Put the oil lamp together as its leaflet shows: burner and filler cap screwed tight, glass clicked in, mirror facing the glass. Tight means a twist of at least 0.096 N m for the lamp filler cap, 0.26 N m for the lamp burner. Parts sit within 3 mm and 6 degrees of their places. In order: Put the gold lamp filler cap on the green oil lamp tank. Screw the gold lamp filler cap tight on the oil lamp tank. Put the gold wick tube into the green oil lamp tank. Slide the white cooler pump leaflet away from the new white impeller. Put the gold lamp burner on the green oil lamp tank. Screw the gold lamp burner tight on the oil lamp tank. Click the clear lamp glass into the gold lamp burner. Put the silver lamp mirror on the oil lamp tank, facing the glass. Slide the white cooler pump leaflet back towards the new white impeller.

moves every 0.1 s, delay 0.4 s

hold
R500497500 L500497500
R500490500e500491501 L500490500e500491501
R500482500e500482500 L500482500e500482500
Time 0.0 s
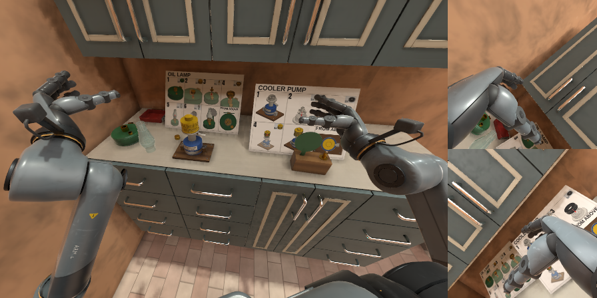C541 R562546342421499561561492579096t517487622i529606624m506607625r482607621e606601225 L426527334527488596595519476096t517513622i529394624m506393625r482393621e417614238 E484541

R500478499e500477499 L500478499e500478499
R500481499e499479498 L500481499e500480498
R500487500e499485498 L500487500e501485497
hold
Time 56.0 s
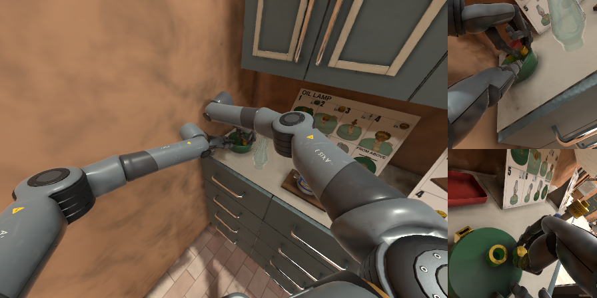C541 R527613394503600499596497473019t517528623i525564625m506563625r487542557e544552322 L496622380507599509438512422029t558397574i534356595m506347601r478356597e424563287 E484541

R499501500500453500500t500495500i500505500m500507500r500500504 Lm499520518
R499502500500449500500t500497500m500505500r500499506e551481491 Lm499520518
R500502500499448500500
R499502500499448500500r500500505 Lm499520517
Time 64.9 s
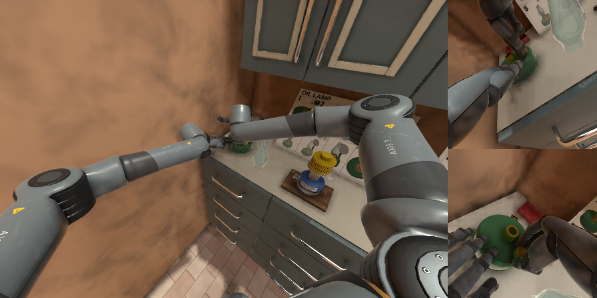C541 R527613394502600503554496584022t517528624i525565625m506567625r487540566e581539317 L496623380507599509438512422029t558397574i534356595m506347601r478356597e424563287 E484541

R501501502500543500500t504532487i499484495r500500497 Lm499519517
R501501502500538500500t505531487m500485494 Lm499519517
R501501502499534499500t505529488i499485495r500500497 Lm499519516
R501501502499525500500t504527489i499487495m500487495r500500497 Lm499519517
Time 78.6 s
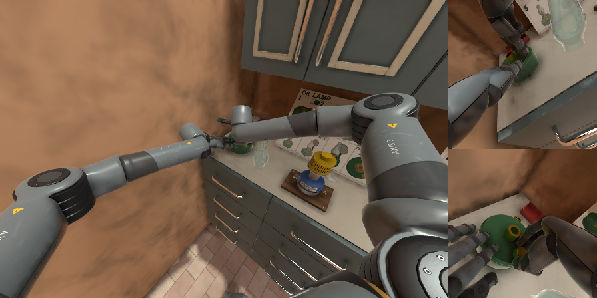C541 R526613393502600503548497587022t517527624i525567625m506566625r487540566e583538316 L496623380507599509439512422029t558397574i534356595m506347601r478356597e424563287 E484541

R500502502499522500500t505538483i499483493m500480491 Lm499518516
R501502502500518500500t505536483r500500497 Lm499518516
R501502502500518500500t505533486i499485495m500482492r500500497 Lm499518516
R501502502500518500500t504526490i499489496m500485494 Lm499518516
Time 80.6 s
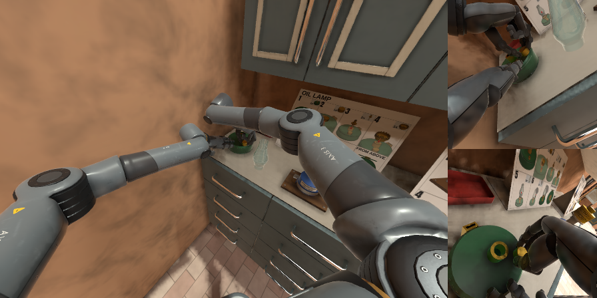C541 R527613394503600500598497482018t517529623i525563624m506564625r486543556e548550323 L496623380507599510439512422029t558397574i534356595m506347601r478356597e424563287 E484541

R500502502t503525491m500487494 Lm499518515
Rt503528489i499489496m500485493 Lm499518515
Rt504531487i499487495m500484492 Lm499518515
Rt502522493i499491497m500489495 Lm499519516
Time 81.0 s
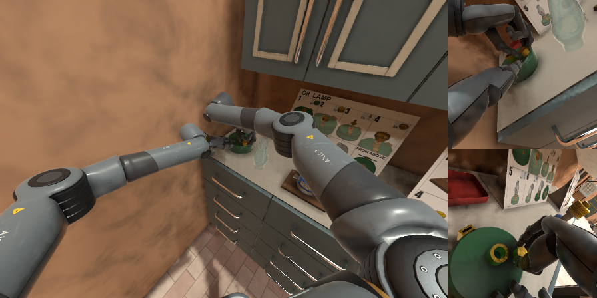C541 R527613394503600499596497473018t516529623i525563624m506564625r486543556e543552322 L496623380507599510438512422029t558397574i534356595m506347601r478356597e424563287 E484541

R500502502500499500500t501507498i500497499m500496498 Lm499518516
R501502502500497500500t500499500i500501500m500501500 Lm499518516
R501502502500492500500t500499500i500501500m500501500 Lm499518516
R500501502500484499500t500499500i500502500m500502500e522487502 Lm499518517
R499501502500471500500t500498500i500503500m500502500 Lm499518517
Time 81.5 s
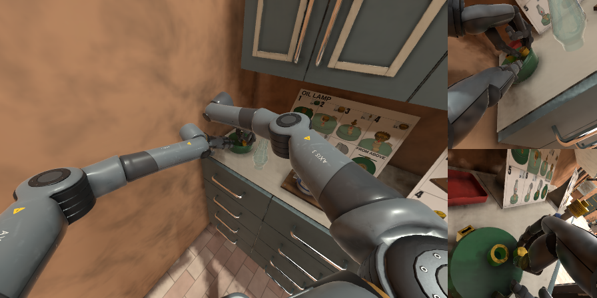C541 R527613394503600499596497472018t516529623i525563624m506564624r486543556e543552322 L496623380507599509439512422029t558397574i534356595m506347601r478356597e424563287 E484541

R499501501500459500500t500495500i500505500m500505500r500499502 Lm499520518
R500502500500452500500i500505500m500505500r500499505 Lm499519517
R500502500499449500500t500497500m500503500r500499505e550481490 Lm499519517
R499502500499448500500r500499505 Lm499519517
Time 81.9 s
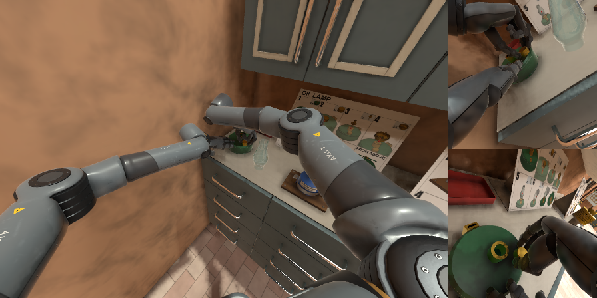C541 R527614394504600500599496490023t517527623i525565624m506567625r486543556e548550323 L496623380507599509439511422029t558397574i534356595m506347601r478356597e424563287 E484541

R498501500500449500500r500499505 Lm499519517
R499501501500465500500r500499505 Lm499519517
Lm499520518
Lm499520517
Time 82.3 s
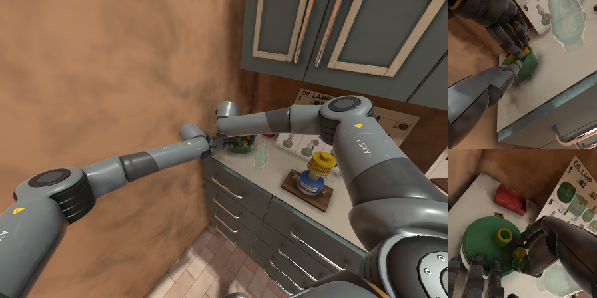C541 R527613393503600502581496558032t517522623i526570624m506571625r487541561e569542321 L496623380507599509439512422029t558397574i534356595m506347601r478356597e424563287 E484541

R499502502500500501500 Lm499519517
Lm499519517
Lm499519517
Lm499519517
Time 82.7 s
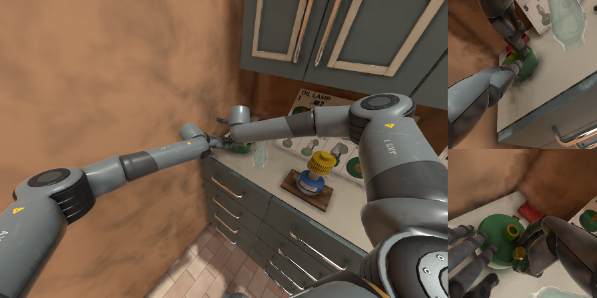C541 R526613393502600503552496585032t517522623i526570624m506571625r487540566e582539316 L496623380507599509439512422029t558397574i534356595m506347601r478356597e424563287 E484541

Lm499519517
Rt500504500i500497500m500495500 Lm499519517
R500502502499501500500t500509500i499492500m500490500 Lm499519517
Rt500503500i500500501m500499500 Lm499519517
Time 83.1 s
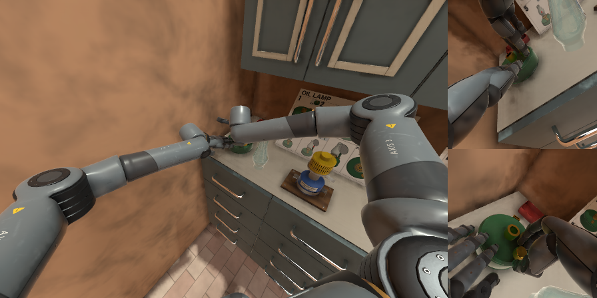C541 R526613393502600504552496585032t517522623i526570624m506571625r487540567e582539316 L496623380507599510439512422029t558397574i534356595m506347601r478356597e424563287 E484541

R500502502500502500500t501513497i500495499m500495498r500500498 Lm499519517
R500502501500502500500t503525491i499489496m500489494r500500497 Lm499519517
R500502502500502500500t505536484i499482494m500482492 Lm499519517
R500501502500504500500t504528489i499486496m500485494r500500497 Lm499519517
R501501502500510500500t503523492i499488497m500487495r500500497e490498504 Lm499519517
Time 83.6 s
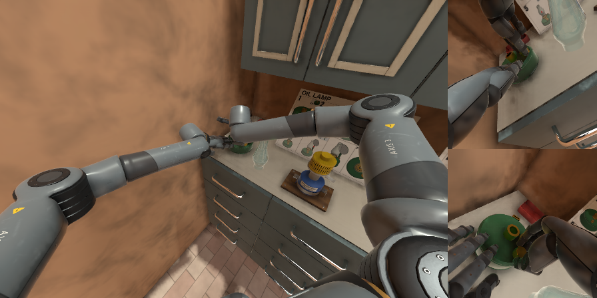C541 R527613393502600503553497585023t516527623i525567625m506567625r487540567e582539316 L496623380507599510439512422029t558397574i534356595m506347601r478356597e424563287 E484541

R501501503499515500500 Lm499519517
R500501503499517500500r500500497 Lm499519517
R500502502500518500500 Lm499520517
R501502502500517500500 Lm499520517
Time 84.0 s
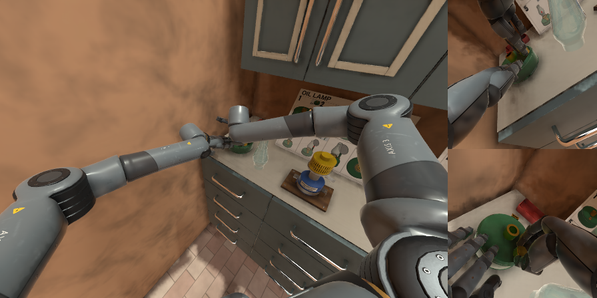C541 R526613393502600503558496582018t517531622i525565624m506565624r487540563e581539317 L496623380507599510439512422029t558397574i534356595m506347601r478356597e424563287 E484541

R501502502500517500500t505526490m500486495r500501498 Lm499520517
R501502502499517499500t506530488i499487495m500485494r500501498 Lm499519516
R501502502499516499500t507533485i499485494m500483492 Lm499519516
R501502502500512500500t507535484i499484494m500482492r500501499 Lm499519516
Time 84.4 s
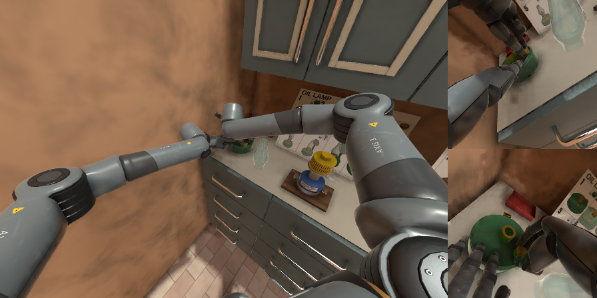C541 R526613393502600503576497565018t515530623i525564624m506565624r487540560e575540319 L496622380507599510438512422029t558397574i534356595m506347602r478356597e424563287 E484541

R501502501500507500500t508535484r500501499 Lm499519517
R501502501500506500500r500501499 Lm499519517
R501501502500500500500 L500501501500500500500m499519517
Lm499519517
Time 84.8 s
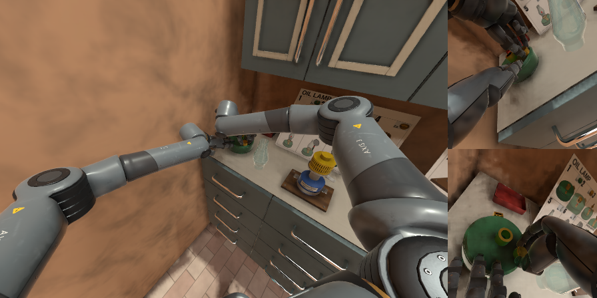C541 R527613393503600502589496545017t514531622i525564624m506565624r487541558e569542321 L496623380507599509438512422029t558397574i534356595m506347601r478356597e424563287 E484541

R500501501500498500500 Lm499516513
Rt510534484i499485495 L500506499m499512509
Lm499510508
Rt508528489i499488496m500485494 Lm499509507
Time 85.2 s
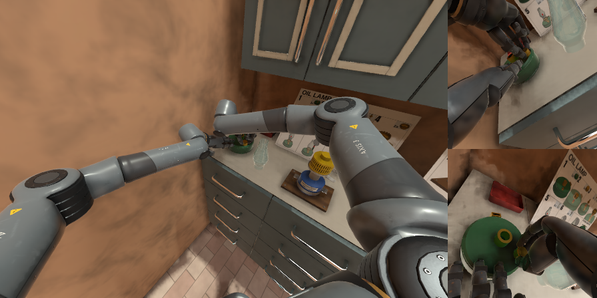C541 R527613393503600502590497542017t513531622i525563624m506565624r486542557e567543321 L496621381509599513438516423025t558397574i534356595m506354608r478356597e423563286 E484541

Rt502511497i500495498m500494498 L499509498495500503500m499508506
Rt499499500i500500499m500501500 L498512498494500504500m499507506
Rt499499500i500501500 L498514498493500505500m499509508
Rt500499500i500502500m500502500 L498516497492499505500m499508507
Rt500498500i500502500m500502500 Lm499507507
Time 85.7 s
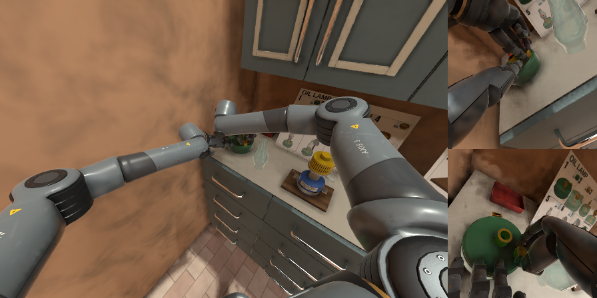C541 R526613393503600502590496543017t514531622i525564624m506565624r486542557e567542321 L496621381509599512439515423025t558397574i534356595m506354609r478356597e423563286 E484541

Rt501494500i500504500m500504500r500500501 L499515499m499507507
Rt502493500i501506500m500505499r500499505 Lm499508509
Rt502495501i501506501m500503500 Lm499509510
Rt502498501i500502501r500499505 Lm499511511
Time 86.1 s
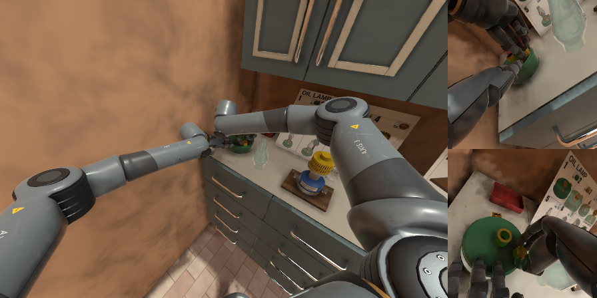C541 R527613393503600502590496543022t513528623i525566624m506568625r486542557e568543322 L496622381507599510438512422028t558397574i534356595m506349604r478356597e424563287 E484541

Rm500499500r500499505 Lm499510511
Ri500498500m500499500r500499505 Lm499511512
Lm499512513
Rt501506500i499494500m500496500 Lm499513513
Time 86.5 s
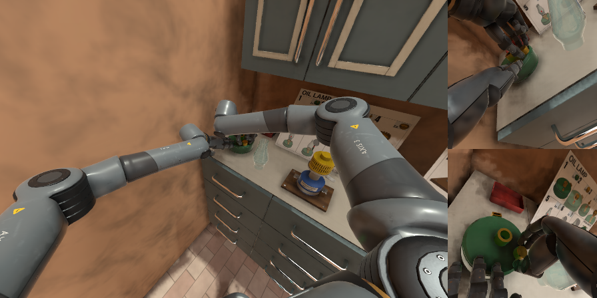C541 R526613393503600502590496543034t515522623i526572624m506572624r487541560e568543322 L496623380507599509439511422030t558397574i534356595m506345599r478356597e424563287 E484541

R501502502499501500500t501511500i499489500m500490500 Lm499513513
Rt501505499i500498500m500498500 Lm499514514
R501502502500502500500t501515496i499493498m500493498r500500498 Lm499515515
R500502502500502500500t503528489i499487495m500489494r500500497 Lm499515515
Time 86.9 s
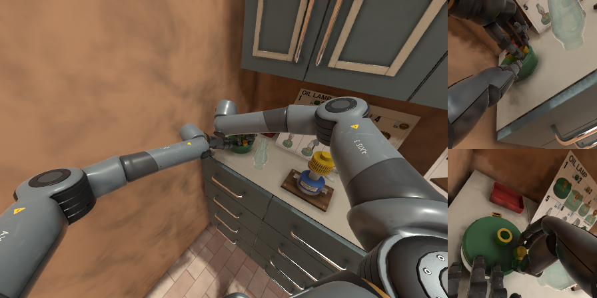C541 R526613393503600502590496543033t516522624i526572625m506572624r487540566e568543322 L496623380507599509439511422030t558397574i534355595m506344598r478356597e424563287 E484541

R501501502500502500500t504536483i499481493m500483492 Lm499515515
R501501502499505500500t504534484r500500497 Lm499516516
R502501502499512500500t504535484i498481493m500482493r500500497 Lm499516516
R502501502500517500500 Lm499517516
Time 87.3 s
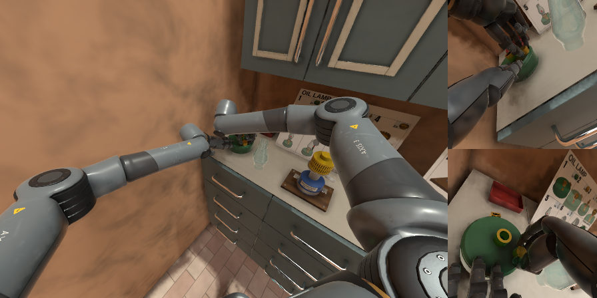C541 R527613393503600502591496541021t517529623i525566625m506567624r487540566e567543322 L496623380507599509439511422030t558397574i534355595m506345599r478356597e424563287 E484541

R502501502500518500500m500482492r500500497 Lm499517516
R502502501500519500500t507534485i499483494m500482492 Lm499517516
R502502501500519500500t509532486i499485495m500483493r500501497 Lm499517516
R502502501499517500500t510531487i499487495m500484493 Lm499517517
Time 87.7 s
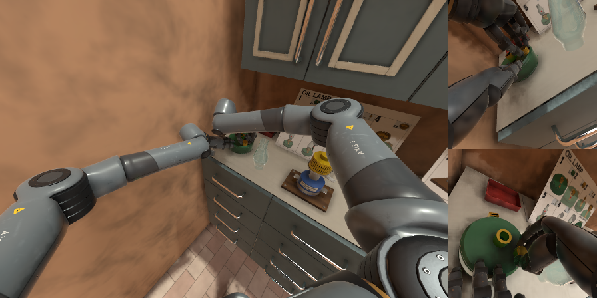C541 R527613393503600501594497533017t516531623i525564624m506566624r487540562e564544322 L496623380507599509439512422029t558397574i534355595m506346599r478356597e424563287 E484541

R501502501499512500500t510529488i499488496r500501498 Lm499518517
R500501502500499500500t510528489m500485494r500501499 L500501502500500500500m499518517
Rr500501499 Lm499518517
R501501501r500501499 L500504500m499515513
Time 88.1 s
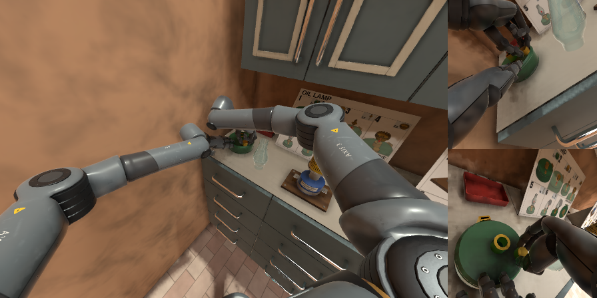C541 R527613393503600501600497507017t512531623i525563624m506566624r487541559e557547323 L496623380507599509438512422029t558397574i534355595m506346600r478356597e424563287 E484541

Ri499489496 Lm499514511
Lm499513511
Rt502524491i499491497m500487495 Lm499512510
Rt501510497i500496499m500494498 L498509498495500503500m499511509
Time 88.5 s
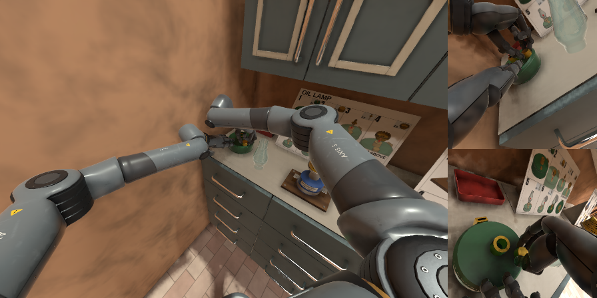C541 R526613393503600500600497502017t517531623i525562624m506566624r487542557e555548323 L496622381509599513438516423026t558397574i534355595m506352607r478356597e423564286 E484541

Rt500499500i500501500m500501500 L498511497494500504500m499510508
Rt500499500i500501500 L497513497493499505500m499510508
Rt500499500i500502500m500502500 L497514497492499505500m499509508
Rt500499500i500502500m500502500 L497514497m499508508
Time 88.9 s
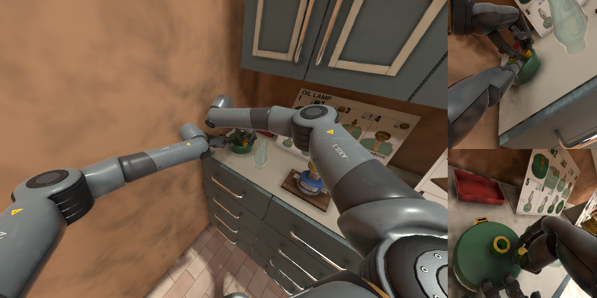C541 R527613393503600500600497502016t519531623i525562624m506566624r486543556e555548323 L497621381509599512438515423026t558397574i534355595m506353608r478356597e423563286 E484541

Rt500496500i500504500m500504500r500500501 Lm499509509
Rt498492500i501507500m500505500r500499505 Lm499510510
Rt498493500m500503500r500497506 Lm499511511
Rt498496500i500503500m500501500r500498507 Lm499512512
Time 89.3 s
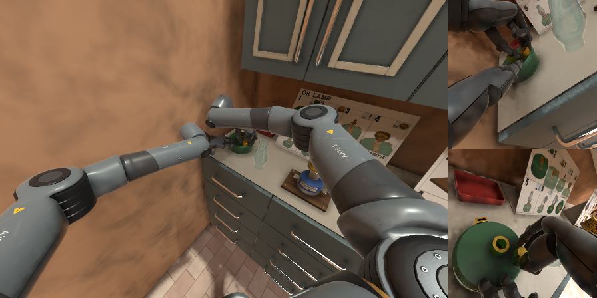C541 R527613393503600500600497502021t520529623i525565624m506568624r486543556e555548323 L496622381506599509438511422029t558397574i534355595m506347602r478356597e425563287 E484541

Rt499499500m500499500r500499505 Lm499513513
Rr500500504 Lm499513513
Lm499513513
Lm499514514
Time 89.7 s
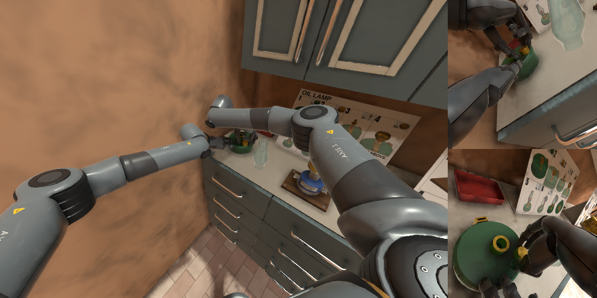C541 R527613393503600500600497502034t518522623i526571624m506572624r487540561e555548323 L496623380507599509438511422030t558397574i534355595m506345599r478356597e424563287 E484541

R501502502 Lm499514514
Lm499514514
Lm499514514
Lm499515515
Lm499515515
Rt500501500i500501500 Lm499515515
R500502502500498500500t500505499i500499500m500498499r500500499 Lm499515515
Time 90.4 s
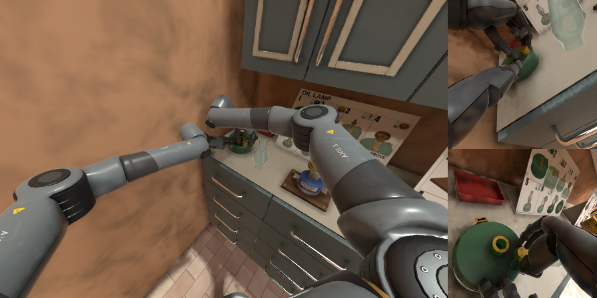C541 R527613393503600500600497502034t517521623i526571624m506572624r487540566e556548323 L496623380507599509438512422029t558397574i534355595m506346600r478356597e424563287 E484541

R500502502500495500500t500501500i500501500m500499500r500500501 Lm499515515
R500502502499490500500t500505499i500498500m500497499r500500499 Lm499516515
R499502502499480500500t499498501i500500501m500501501r500500501 Lm499515514
R499502502500463500500 Lm499515514
R500501501500450500500e549482489 Lm499515514
R500501500500444500500 Lm499515514
R500501499500452500500 Lm499516515
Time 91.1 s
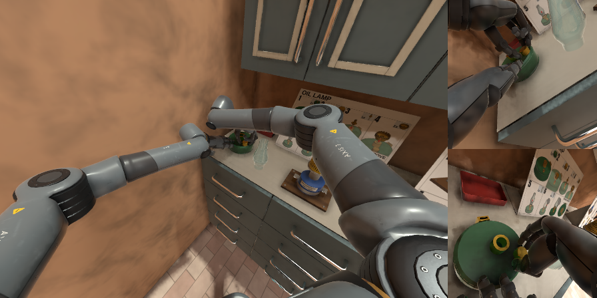C541 R527613393503600501599497510030t517524623i526571624m506570624r487540566e558547323 L496623380507599510438512422029t558397574i534355595m506346601r478356597e424563287 E484541

R500502500500474500500 Lm499516515
R499502502500492500500 Lm499516515
Lm499516514
Lm499516515
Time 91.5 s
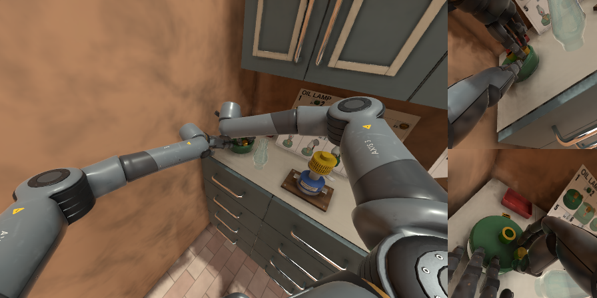C541 R526613393503600503573496569033t517522624i526571625m506571625r487540567e576541319 L496623380507599510438512422029t558397574i534355595m506347601r478356597e424563287 E484541

R501502502 Lm499516515
Rt500503500i500496500m500498500 Lm499516515
R501502502t500506500i499493500m500495500 Lm499516515
R501502502499501500500t500506500i499493500m500495500 Lm499516515
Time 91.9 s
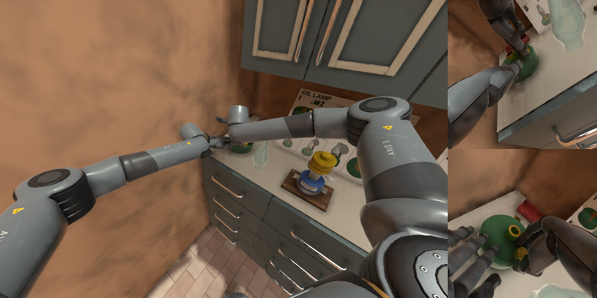C541 R526613393502600503555496584033t516522624i526571625m506571625r487540567e582540317 L496623380507599510439512422029t558397574i534355595m506347601r478356597e424563287 E484541

R502502502499502500500t500505500i499493500m500494500 Lm499516515
R502501501500502500500t500505500m500494500 Lm499516515
R501501501500502500500t501511497i499493498m500495498r500500499 Lm499517515
R501502501500502500500t503525491i499487495m500489495r500500497 Lm499517515
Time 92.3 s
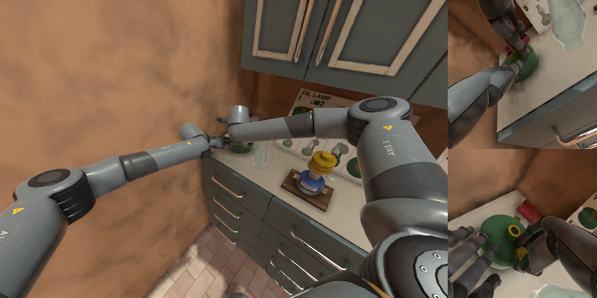C541 R526613393502600503555496583028t517524624i525568625m506569625r487540567e582540317 L496623380507599510439512422029t558397574i534355595m506347601r478356597e424563287 E484541

R501502501500507500500t504531487i499483493m500486493e493498503 Lm499517515
R501502502500514500500t503527489i499485494m500488494r500500497 Lm499517516
R501501502499518500500t503526490r500500497 Lm499517516
R501501502499519500500i499486495m500487494r500500497 Lm499517516
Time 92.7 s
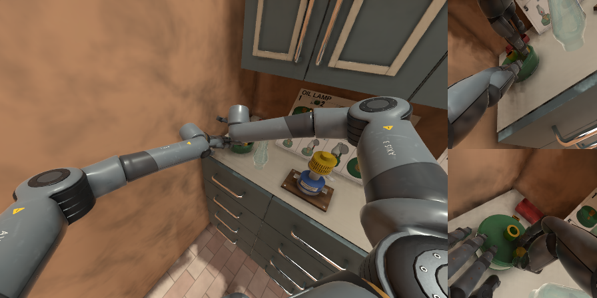C541 R527613393502600503557496582020t517528624i525564626m506565626r487540567e582540317 L496623380507599510438512422029t558397574i534355595m506347601r478356597e424563287 E484541

R502501502500519500500t505527490i499486495r500500497 Lm499517516
R502501502500519500500 Lm499517516
R502502501500515500500t507526490i499488496r500500497 Lm499518516
R500501501500500500500 L500501501500500500500m499518517
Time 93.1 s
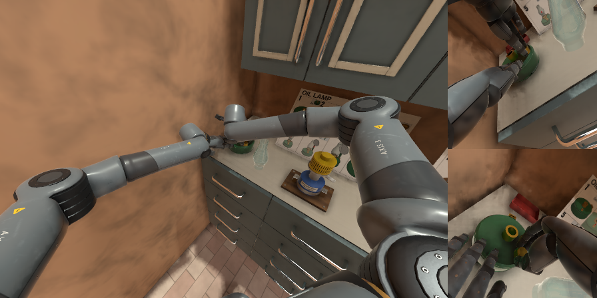C541 R527613393502600503570497571017t515530623i525562624m506566624r487540563e577541318 L496623380507599510438512422029t558397574i534355595m506347601r478356597e424563287 E484541

R500501501 L500501501m499518517
Rt504525491i499491497r500501499 Lm499514513
Lm499511509
Lm499510508
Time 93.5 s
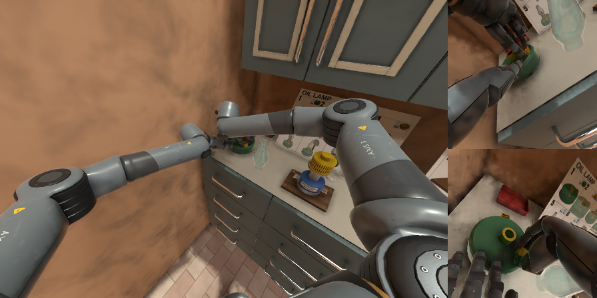C541 R527613393502600502586497552016t516530623i525559624m506566624r487540560e571543320 L496623380507599509438512422029t558397574i534355595m506346600r478356597e425563287 E484541

Rt503524492r500501499 Lm499509507
Rt501512497i500496499m500493498 L499508498496500503500m499508507
Rt500500499i500501500m500500501r500499500 L498510498494499504500m499507506
R501501501t500499500i500501500m500501500r500499501 L498512497493499504500m499509508
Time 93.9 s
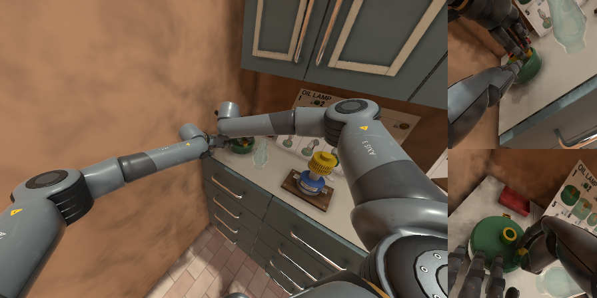C541 R526613393502600502583497556016t517531623i525559624m506566624r487541558e572543320 L497621381509599512438515423026t558397574i534355595m506353608r478356597e423563286 E484541

Rt500499500i500501500m500502500 L498514497493499504500m499509508
Rt500499500i500502500m500502499 L498514498493499504500m499509508
Rt500498500i500503500m500503500 Lm499509509
Rt500493500i501510500m500506500r500500504 L498513499494500504500m499510511
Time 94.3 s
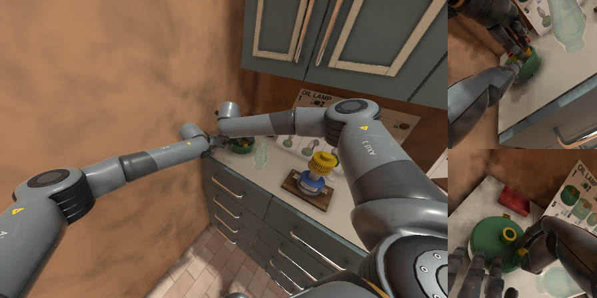C541 R526613393502600502583497556018t517529623i525561624m506567625r487541557e572543320 L496622381507599510438513422027t558397574i534355595m506350604r478356597e424563287 E484541

Rt500494500i501511500m500505500r500499506 Lm499511512
Rt500496500i501507500m500502500 L499511500m499512513
Ri500502500m500499500r500500505 Lm499512512
Rt500501500m500499500r500500504 Lm499512512
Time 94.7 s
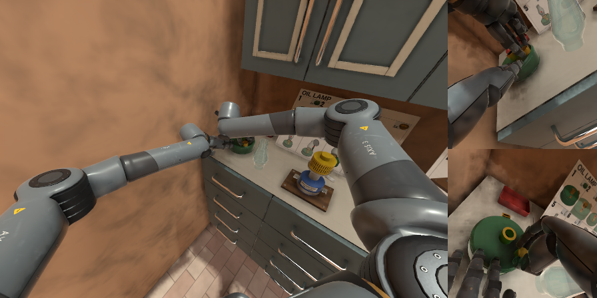C541 R527613393502600502583497556024t517527623i525564625m506570625r487541558e572543320 L496623380507599509439511422029t558397574i534355595m506346600r478356597e424563287 E484541

R501502502t500507500i499494500m500494500 Lm499512513
R501502501499501500500t500511500i499489500m500489500r500500501 Lm499514514
R501502500499502500500t500504499i500498499m500497499 Lm499514514
R502502500t501516496i499493498m500492497r500500498 Lm499515514
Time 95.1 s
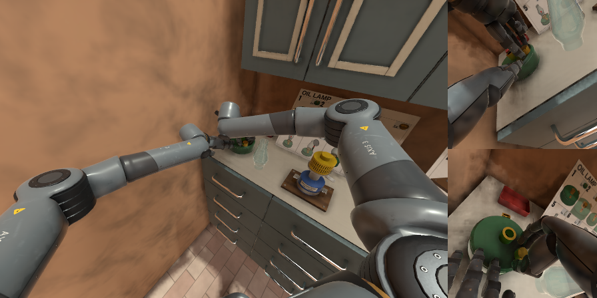C541 R527613393502600502583497556034t517522623i526573625m506573625r487540565e572543320 L496623380507599509438511422030t558397574i534355595m506345599r478356597e424563287 E484541

R502503500500502499500t503529488i499488495m500486493r500500497 Lm499515514
R501502501500502499500t504535484i499483494m500482492 Lm499515514
R502502502500507500500r500500497 Lm499515514
R502502502500513500500i499483494m500482492r500500497 Lm499515515
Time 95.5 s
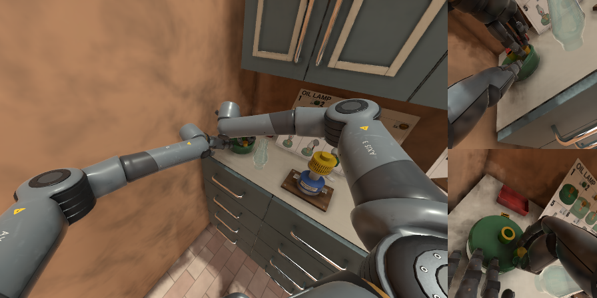C541 R527613392502600502584497554022t517528623i525566624m506567625r487540567e572543320 L496623380507599509438511422029t558397574i534355595m506346600r478356597e424563287 E484541

R502502502499518500500t504533485r500500497 Lm499515515
R503502502499519500500i499484495r500500497 Lm499516515
R503502502500519500500r500500497 Lm499517516
R503502501500519500500e482503503 Lm499517516
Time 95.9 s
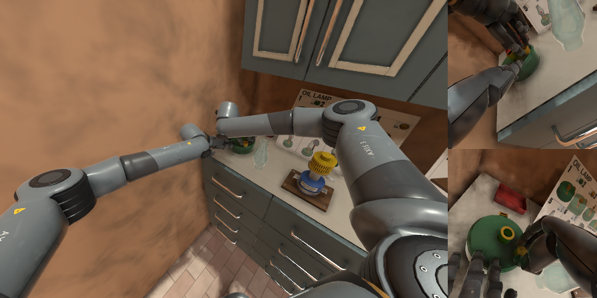C541 R527613392503600502588497548017t517532622i525564623m506566624r487540563e571544321 L496623380507599509438512422029t558397574i534355595m506346600r478356597e425563287 E484541

R501502501500494500500t509534484i499487495m500481492r500501498 L501501501500500500500m499517516
L500501501m499518517
R501501501 Lm499515513
Rt509534484r500501499 Lm499511510
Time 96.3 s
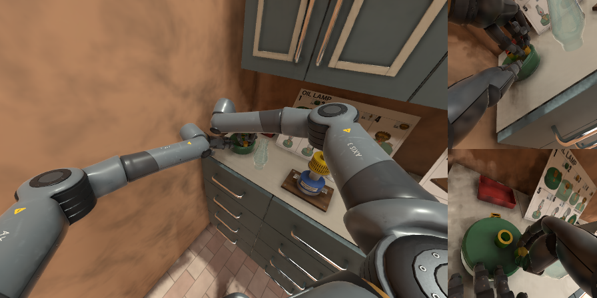C541 R527613392503600501597497523017t512531622i525562623m506567624r487540559e565546322 L496623380507599509438511422029t558397574i534355595m506346599r478356597e425563287 E484541

Lm499512510
Rt506522493i499492498m500488496 L498507499496500502500m499511509
Rt501504499i500498499m500498499r500499500 L498510498495499503500m499510509
R500502502t499499500i500501500m500501500r500499501 L498512498494499504500m499509508
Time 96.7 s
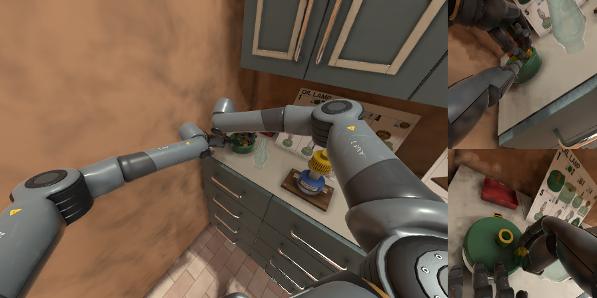C541 R526612392503600502595497532017t514531622i525562623m506566624r487541558e565544322 L496621381509599512438515423026t558397574i534355595m506352607r478356597e423563286 E484541

R500502502t499499500i500501500 L497514497493499505500m499508508
Rt500499500i500502500m500502500 L497515498493499505500m499509508
R501502502t500498500i500502500m500502500 Lm499509509
Rt501493500i501507500m500506500r500500502 Lm499510510
